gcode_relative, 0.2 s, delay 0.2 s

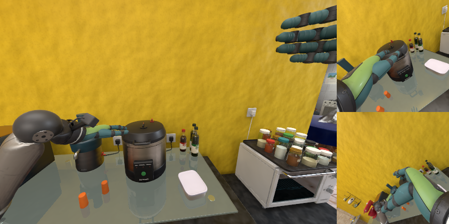R 320 -124 1581, 0 100 -1, 100 1 8, 96, tips 15 -12 123, 21 106 124, 4 106 125, -13 107 122, -28 104 102. L 482 293 1267, 31 -26 -91, -95 -14 -28, 42, tips 69 -88 87, 33 -139 101, 5 -149 106, -22 -139 105, -48 -118 88. Camera 141 19 1503, 95 19 -24, 20 -98 0

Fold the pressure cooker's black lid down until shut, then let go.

T2 G91 G1 X-1.1 Y0.4 Z0.4
